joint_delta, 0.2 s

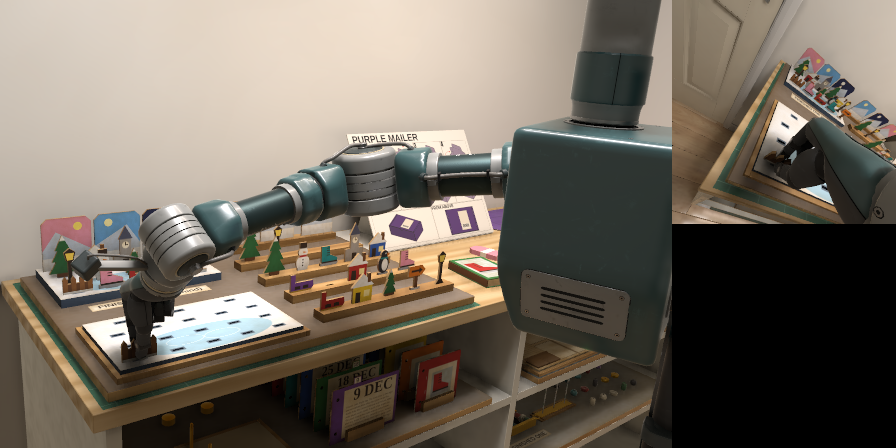R joints 80 -9 -96 69 -137 94 -73, 581 179 851, 6 -2 -100, 90 -44 6, 0, tips 15 39 124, 16 55 126, 6 45 62, -10 43 56, -22 42 50. Torso joints 643. Base. Camera -88 752 1280, 51 -82 -27, -84 -54 6

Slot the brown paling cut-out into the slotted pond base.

R501500500501501500500500t500499500i500501499m500500500r500499501l500500500 B500500500
